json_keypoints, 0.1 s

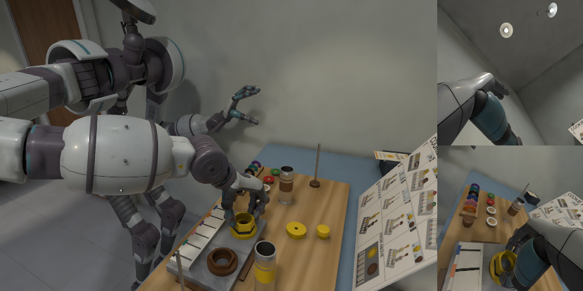R 646 -190 87, -1 0 -100, 49 87 -1, 49, tips 22 22 153, 34 91 155, 9 92 155. L 477 313 249, 100 -1 -2, -2 9 -100, 119, tips 21 14 152, 30 -130 154, 6 -130 154. Base. Camera 876 -690 543, -47 79 -40, 87 49 -5
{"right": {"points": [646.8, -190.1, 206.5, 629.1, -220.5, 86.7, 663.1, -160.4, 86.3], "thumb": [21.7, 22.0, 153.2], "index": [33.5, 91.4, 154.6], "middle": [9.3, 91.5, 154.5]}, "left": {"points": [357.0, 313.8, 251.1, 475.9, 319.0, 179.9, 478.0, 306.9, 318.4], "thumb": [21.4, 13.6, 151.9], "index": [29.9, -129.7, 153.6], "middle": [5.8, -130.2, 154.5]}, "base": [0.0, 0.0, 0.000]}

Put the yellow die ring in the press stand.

{"right": {"points": [648.1, -190.5, 203.5, 633.2, -214.9, 83.9, 659.8, -167.9, 83.2], "thumb": [22.6, 37.0, 151.1], "index": [32.7, 84.0, 153.5], "middle": [9.1, 84.1, 152.7]}, "left": {"points": [357.1, 313.9, 250.9, 475.9, 319.1, 179.7, 478.1, 307.0, 318.2], "thumb": [21.4, 13.5, 151.9], "index": [29.9, -129.6, 153.6], "middle": [5.8, -130.1, 154.5]}}
